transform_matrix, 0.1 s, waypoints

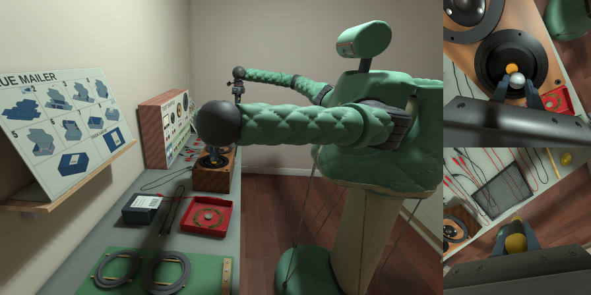R 590 -533 1137, 0 1 -100, -33 -94 -1, 29. L 670 -11 965, 0 1 -100, -71 71 1, 34. Base. Camera 495 952 1443, 13 -91 -40, -99 -14 1
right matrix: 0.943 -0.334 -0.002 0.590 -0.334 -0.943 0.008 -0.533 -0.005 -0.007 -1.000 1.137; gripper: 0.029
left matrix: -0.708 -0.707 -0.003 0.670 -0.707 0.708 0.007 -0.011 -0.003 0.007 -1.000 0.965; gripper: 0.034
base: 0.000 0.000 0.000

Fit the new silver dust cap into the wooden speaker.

right matrix: 0.943 -0.334 -0.001 0.590 -0.333 -0.943 0.008 -0.533 -0.004 -0.007 -1.000 1.138; gripper: 0.019
left matrix: -0.709 -0.706 -0.002 0.672 -0.706 0.709 -0.001 -0.030 0.002 0.001 -1.000 0.953; gripper: 0.032
base: 0.000 0.000 -0.001
